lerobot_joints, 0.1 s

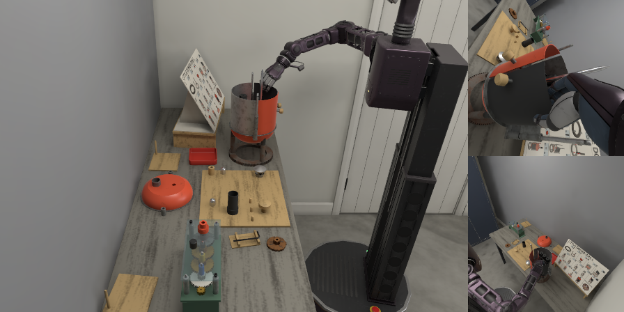R joints 85 69 -97 107 99 -32 -53, 512 -218 301, 42 -3 -91, 25 96 8, 22, tips 12 22 105, 18 57 105, 3 56 105, -11 57 103, -23 59 92. Torso joints 800. Base. Camera 351 1468 983, 15 -84 -52, -98 -19 3
{"j1.pos": 84.6, "j2.pos": 69.3, "j3.pos": -97.4, "j4.pos": 106.6, "j5.pos": 98.7, "j6.pos": -32.4, "j7.pos": -53.5, "grip.pos": 27, "thumb_x.pos": 12.3, "thumb_y.pos": 21.8, "thumb_z.pos": 104.7, "index_x.pos": 17.8, "index_y.pos": 56.7, "index_z.pos": 105.1, "middle_x.pos": 3.0, "middle_y.pos": 56.3, "middle_z.pos": 104.8, "ring_x.pos": -10.9, "ring_y.pos": 57.5, "ring_z.pos": 102.7, "little_x.pos": -23.0, "little_y.pos": 58.9, "little_z.pos": 91.5, "t1.pos": 799.8, "forward.pos": 0.0, "left.pos": 0.0, "turn_left.pos": 0.0}

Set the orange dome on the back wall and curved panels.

{"j1.pos": 86.4, "j2.pos": 70.0, "j3.pos": -96.2, "j4.pos": 107.7, "j5.pos": 99.1, "j6.pos": -34.8, "j7.pos": -52.3, "grip.pos": 27, "thumb_x.pos": 12.6, "thumb_y.pos": 21.4, "thumb_z.pos": 104.7, "index_x.pos": 17.7, "index_y.pos": 57.5, "index_z.pos": 105.1, "middle_x.pos": 3.1, "middle_y.pos": 57.1, "middle_z.pos": 105.3, "ring_x.pos": -10.8, "ring_y.pos": 57.5, "ring_z.pos": 102.6, "little_x.pos": -22.9, "little_y.pos": 59.0, "little_z.pos": 91.5, "t1.pos": 799.9, "forward.pos": 0.0, "left.pos": -0.2, "turn_left.pos": 0.0}
